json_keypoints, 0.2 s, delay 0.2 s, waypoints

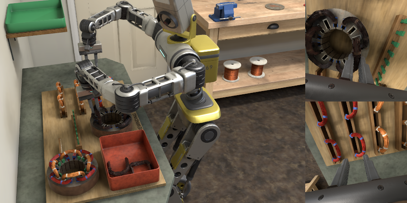R 405 -284 172, 0 0 -100, 100 2 0, 32. L 433 58 131, -11 0 -99, 99 2 -11, 12. Base. Camera 509 1409 1028, -20 -81 -54, -97 25 -1
{"right": {"points": [404.5, -283.5, 292.4, 378.4, -284.3, 172.4, 430.7, -283.2, 172.4]}, "left": {"points": [446.2, 58.3, 249.8, 448.7, 58.1, 128.8, 416.9, 57.4, 132.4]}, "base": [0.0, 0.0, 0.000]}

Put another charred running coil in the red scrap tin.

{"right": {"points": [405.0, -283.5, 291.4, 378.9, -284.3, 171.4, 431.2, -283.2, 171.4]}, "left": {"points": [442.1, 80.5, 289.7, 438.1, 79.8, 169.4, 418.1, 79.3, 171.7]}, "base": [-0.2, 0.0, 0.000]}
